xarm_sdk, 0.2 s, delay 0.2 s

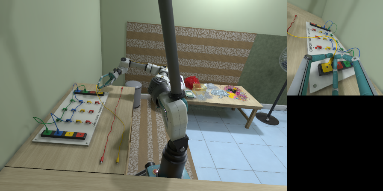R 465 -544 84, 74 60 -31, 62 -78 -2, 3, tips 0 -15 199, 2 0 199, -6 4 199. Base. Camera 466 718 732, -25 -83 -49, -97 24 8
arm.set_servo_cartesian([464.7, -544.4, 83.6, -175.6, -71.8, 34.4])
arm.set_gripper_position(14)
arm.move_thumb(0.0, -14.6, 198.6)
arm.move_index(1.5, 0.4, 199.0)
arm.move_middle(-5.8, 4.3, 199.2)
base.move(0.0, 0.0, 0.0)

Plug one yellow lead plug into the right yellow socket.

arm.set_servo_cartesian([462.5, -544.8, 70.8, -175.7, -71.7, 34.5])
arm.set_gripper_position(26)
arm.move_thumb(0.0, -4.1, 195.4)
arm.move_index(-12.3, -6.9, 192.7)
arm.move_middle(8.0, -4.8, 193.1)
base.move(-0.1, 0.0, 0.0)
